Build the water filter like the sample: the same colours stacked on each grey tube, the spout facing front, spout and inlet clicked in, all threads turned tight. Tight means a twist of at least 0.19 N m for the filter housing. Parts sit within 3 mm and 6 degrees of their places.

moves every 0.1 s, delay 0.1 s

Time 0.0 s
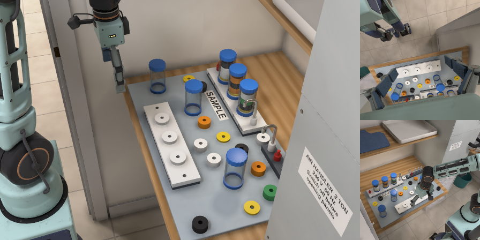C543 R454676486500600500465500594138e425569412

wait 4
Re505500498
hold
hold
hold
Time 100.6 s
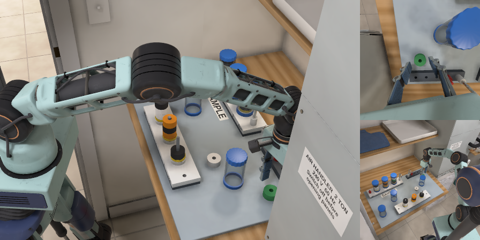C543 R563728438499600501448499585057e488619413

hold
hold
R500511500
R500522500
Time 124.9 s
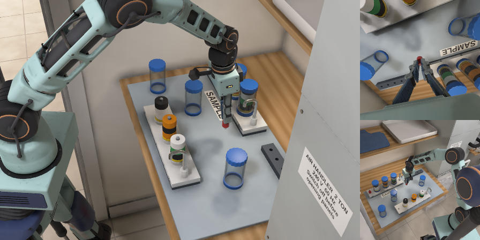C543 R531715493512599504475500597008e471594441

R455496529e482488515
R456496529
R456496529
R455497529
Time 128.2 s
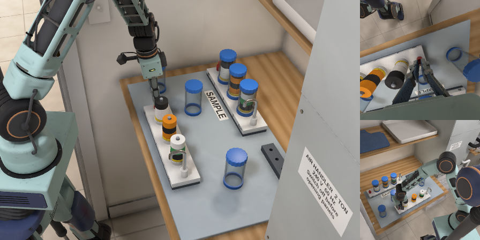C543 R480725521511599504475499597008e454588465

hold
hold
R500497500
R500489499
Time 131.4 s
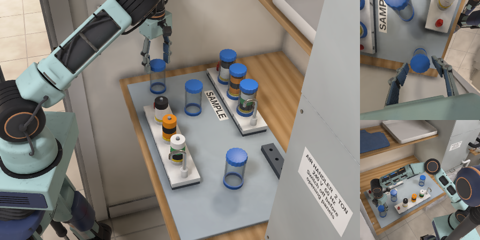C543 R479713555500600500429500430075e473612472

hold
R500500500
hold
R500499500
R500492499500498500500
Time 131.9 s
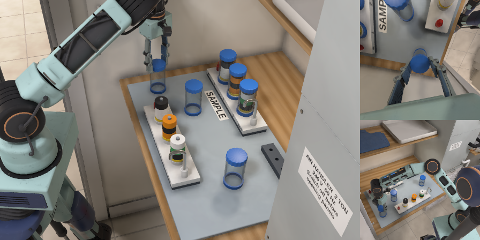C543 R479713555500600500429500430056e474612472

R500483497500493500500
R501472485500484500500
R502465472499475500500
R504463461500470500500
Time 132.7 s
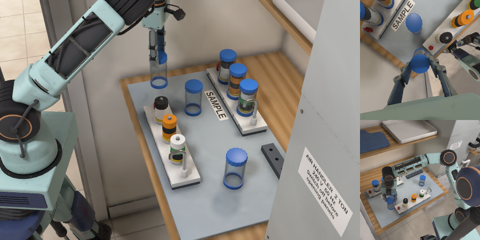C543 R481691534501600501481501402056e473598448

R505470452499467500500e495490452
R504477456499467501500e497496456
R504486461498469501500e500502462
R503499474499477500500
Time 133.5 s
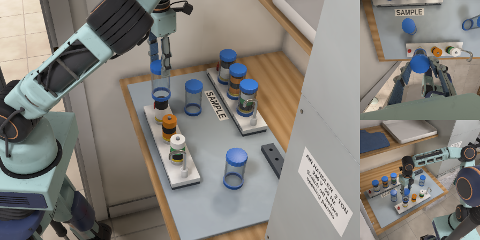C543 R484680506500600500552500415056e473595420

hold
R500502500500499500500
R501510500500492500500
R501519500500485500500
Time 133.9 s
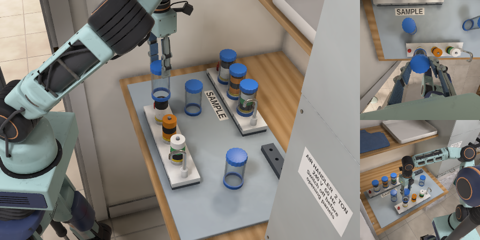C543 R484681506500600500553500415056e473596420

R500529500501482500500
R500536500501482500500
R500538500500481500500
R500537500500482500500
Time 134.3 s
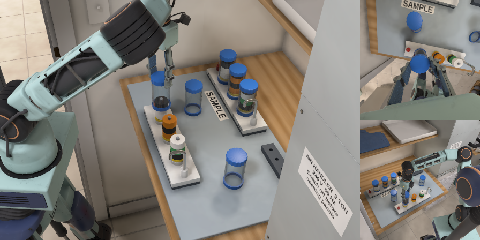C543 R485692506500600501572500431056e479602420

R500526501500489500500
R500512500e506508500
hold
hold
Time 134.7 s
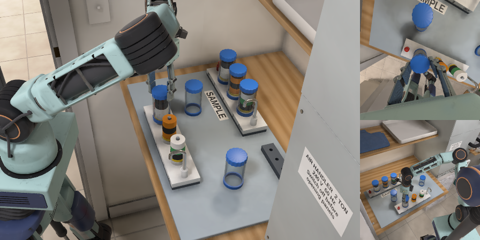C543 R485704506500600500583500444056e484609422

hold
R500501500500523500500
R500501500501547500500
R500501500500555499500e485479507
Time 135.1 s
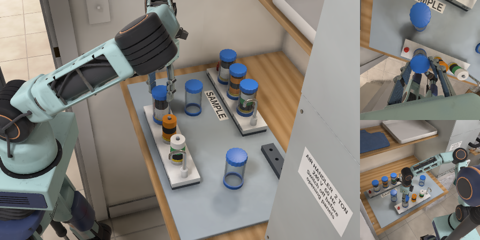C543 R485704506500600500575500434056e483607422

R499501500500555500500
R499501500500556500500
R499502500500556500500
R499502500500556500500e484482512
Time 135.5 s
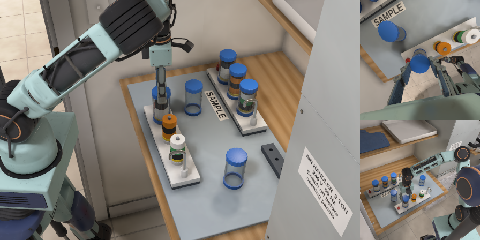C543 R485704506500600501502501400056e476598426

R499502500500555500500
R499502500500556500500
R499502500500556500500
R499502500500555500500
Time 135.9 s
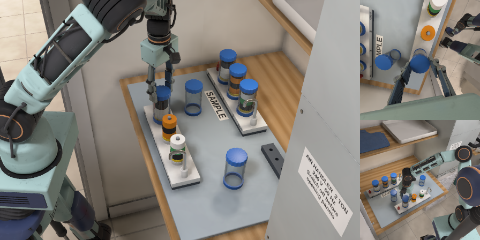C543 R485704506500600501427500432056e468590431

R499502500500556500500e484489513
R499502500500556500500
R499502501500556500500
R499502501500556500500
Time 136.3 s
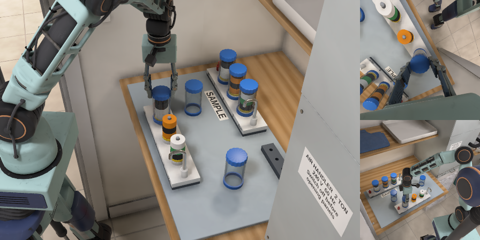C543 R485704506500600501400500509056e461585437

R499502501500555500500
R499502501500555501500
R499502501500556501500
R499502501500556500500e491496510
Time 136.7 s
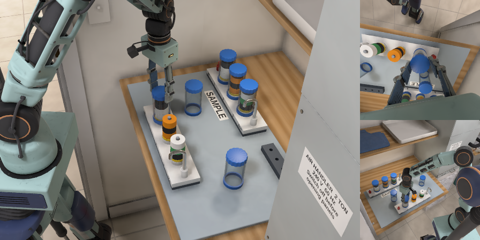C543 R485705506500600500440500580056e454581443

R500502501501555500500
R500502501501556500500
R500501501501556500500
R500501501501556500500
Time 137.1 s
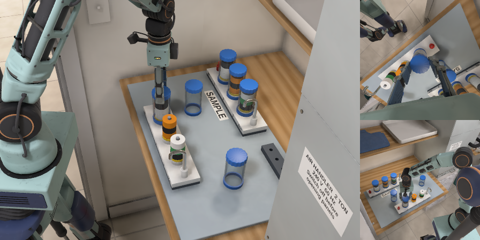C543 R485705506500600500519500598056e449579448

R500501501501555500500
R500501500501555500500
R500501500500555500500
R500501500500555499500
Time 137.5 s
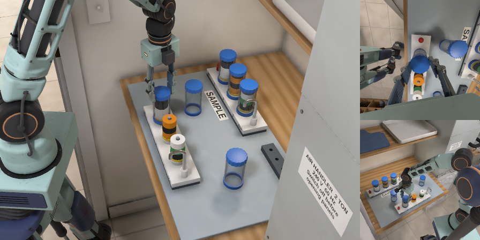C543 R485705506499600500586500551056e445578452

R500501500500555499500
R500502500500556500500
R500502500500551500500
R500501500500532500500
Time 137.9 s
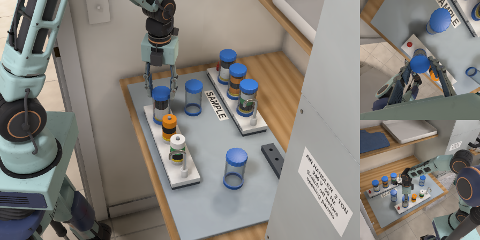C543 R485705506500600500596500471056e441578456

R500501500500511500500
hold
hold
R500501500500500500512
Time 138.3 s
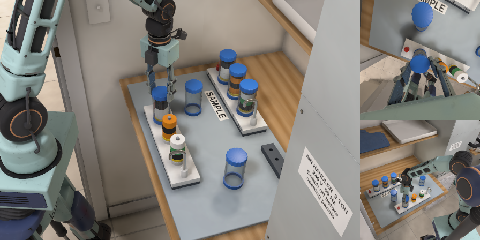C543 R484705506500600500583500444056e440577457

hold
hold
hold
R500500500500495500500
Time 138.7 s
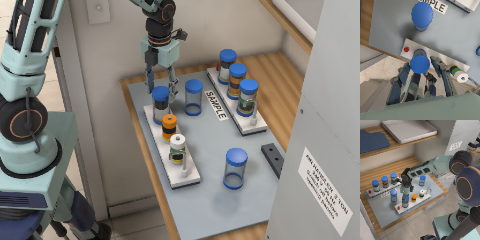C543 R485705506500600500583500444068e440578457

R500500500500476500500
R500500500500456500500
R500500500500447500500
R500500500500445499500
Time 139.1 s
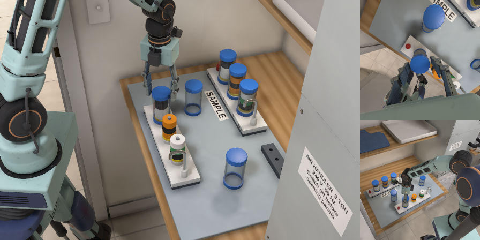C543 R484705506500600500597500476068e441578456

R500500500500444499500
R500500500500444500500
R500500500499445500500
R500500500499444500500
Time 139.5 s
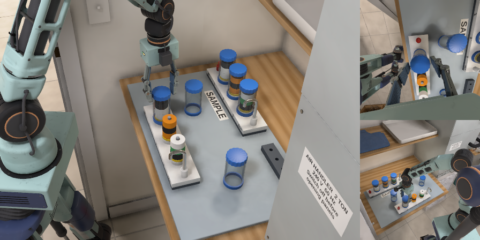C543 R484705506500600500583500555068e444578452

R500500500500444500500
R500500500500445500500
R500500500500444500500
R500500500499444501500
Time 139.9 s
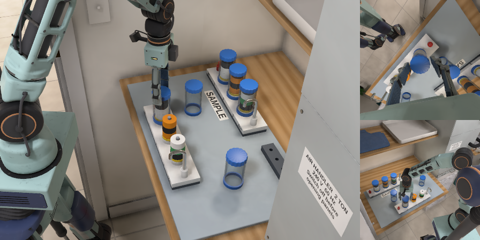C543 R484705506501600500515500599068e447579449

R500500500499445500500e514505489
R500500500500445500500
R500500500500445500500
R500500500500444500500
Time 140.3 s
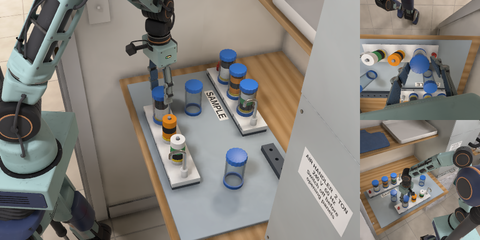C543 R484705506500600500436500577068e453580444

R500500500500445500500
R500501500500445500500
R500501500500445500500
R500500500499444500500e518512485
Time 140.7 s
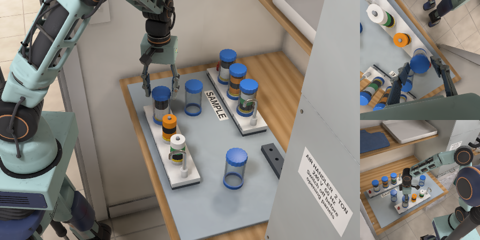C543 R484705506500600501400500505068e458583440

R500500500499444500500
R500500500500444500500
R500500500500445500500
R500500500500445500500
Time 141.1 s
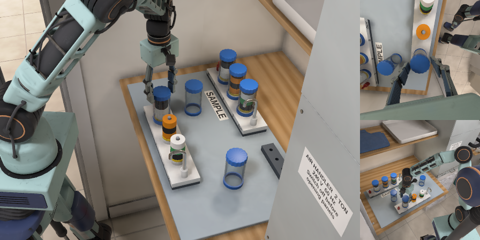C543 R484705506500600500430500429068e466588433

R500500500500445500500
R500501500500444500500e520520486
R500501500500445500500
R500500500500445500500
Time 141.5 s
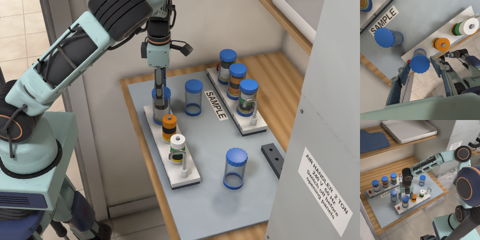C543 R484705506500600501506501400068e474595428

R500500500500444500500
R500500500500448500500
R500500500500468500500e510514495
R500500500500489499500
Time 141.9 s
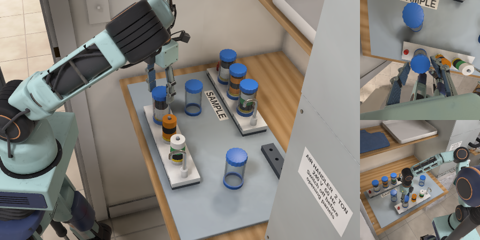C543 R485705506500600501576501436068e480604423

hold
hold
R500500500500500501483
hold
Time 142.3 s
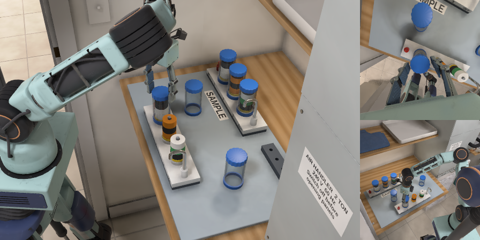C543 R485705506501600501582500443068e481605423

hold
hold
hold
hold
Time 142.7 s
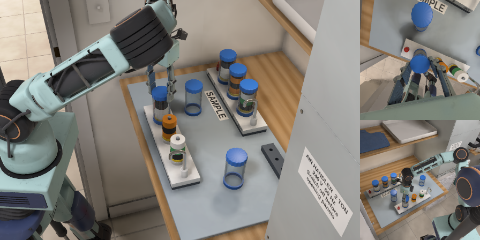C543 R485705506500600501583501444055e482605422

R499500501500504500500
R499501501500524500500
R499501500500544500500
R499501500500554500500
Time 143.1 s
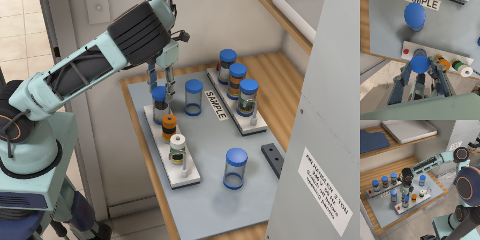C543 R485705506500600501566501425055e480604423

R499501500500555500500e485482511
R499501500500556500500
R499501500500555500500
R499501500500556500500
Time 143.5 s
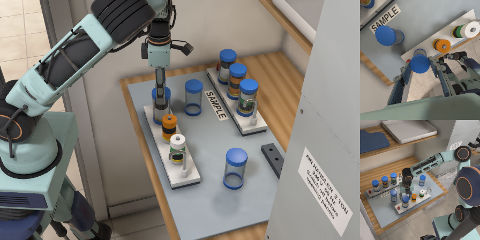C543 R485705506500600501490501401055e473595428

R499501500500555500500
R499501500500556500500
R499501500500555500500e485489513
R499501500500556500500
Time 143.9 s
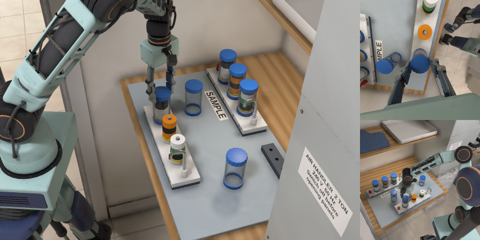C543 R485705506500600501419500441055e465588434

R499501500500556500500
R499501500500555500500
R499501500500555500500
R499501500500556500500
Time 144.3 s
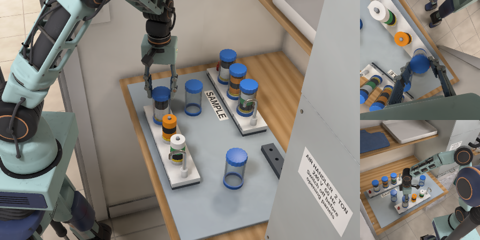C543 R485705506500600500402500520055e458583440

R499501500500556501500
R499501500500556501500
R499501500500555501500
R499501500500555500500
